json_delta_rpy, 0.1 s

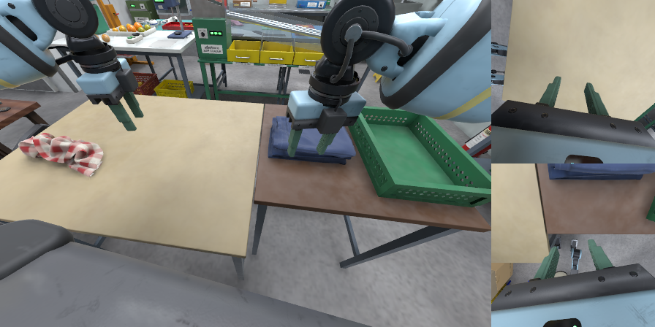R 487 -56 190, -1 0 -100, 32 -95 0, 56. L 493 374 196, 0 1 -100, 95 30 0, 46. Base. Camera 209 17 443, 63 14 -76, 22 -98 0

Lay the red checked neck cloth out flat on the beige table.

{"base": {"forward": -2.0, "left": 17.4, "turn_left": 0.3}}
